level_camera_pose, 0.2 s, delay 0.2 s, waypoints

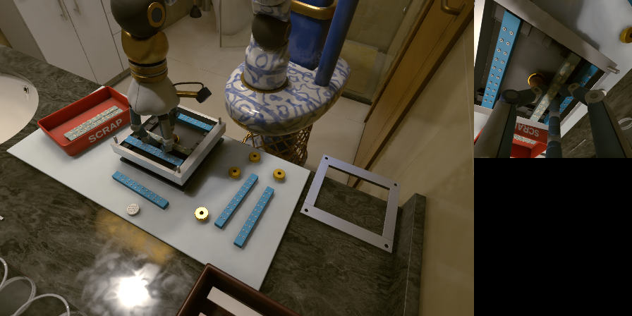R -143 409 383, -4 100 -8, -47 -9 -88, 18, tips 0 -18 146, 16 10 145, -10 9 148. Camera 481, 3 77 64, 100 -4 0
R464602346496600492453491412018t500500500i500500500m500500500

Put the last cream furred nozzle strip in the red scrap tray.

R464602346496600493454492412004t500504499i498497499m506490496
